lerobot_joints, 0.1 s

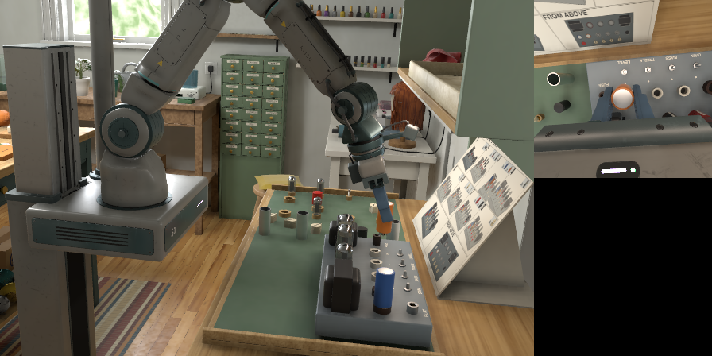R joints -4 28 -15 110 26 25 -31, 607 -63 138, 35 1 -94, 3 -100 0, 28. Torso joints 568. Base. Camera 545 -1118 496, -16 95 -28, 98 17 4
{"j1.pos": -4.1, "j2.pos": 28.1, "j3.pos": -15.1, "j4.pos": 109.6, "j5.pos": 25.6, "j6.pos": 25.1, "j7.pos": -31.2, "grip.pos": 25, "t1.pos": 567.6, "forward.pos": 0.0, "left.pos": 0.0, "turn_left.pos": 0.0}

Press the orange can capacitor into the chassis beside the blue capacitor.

{"j1.pos": 5.5, "j2.pos": 29.2, "j3.pos": -12.3, "j4.pos": 107.8, "j5.pos": 26.9, "j6.pos": 26.3, "j7.pos": -39.3, "grip.pos": 0, "t1.pos": 567.6, "forward.pos": 0.0, "left.pos": 0.0, "turn_left.pos": 0.0}
